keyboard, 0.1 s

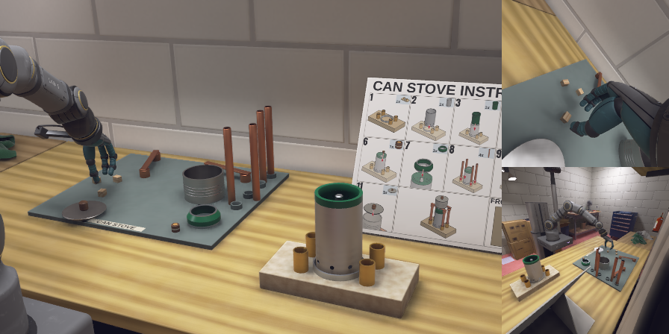R -353 509 1313, 0 100 1, 30 0 96, 32, tips 13 17 104, 18 62 106, 4 62 106. Base. Camera 573, -2 36 93, 100 5 0

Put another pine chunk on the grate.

> a1 f8 w1
